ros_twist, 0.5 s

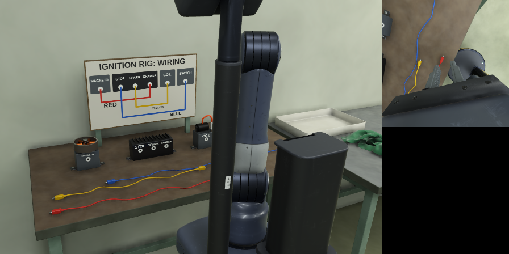R 341 -158 180, 12 -15 -98, -78 -62 0, 28. Base. Camera -664 527 688, 84 -41 -37, -43 -90 2

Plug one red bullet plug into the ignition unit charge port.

twist: {linear: {x: 0.013, y: 0.024, z: -0.096}, angular: {x: -0.13, y: -0.07, z: -0.65}}
gripper: {position: 0.028}
cmd_vel: {linear: {x: 0.000, y: 0.000}, angular: {z: 0.000}}
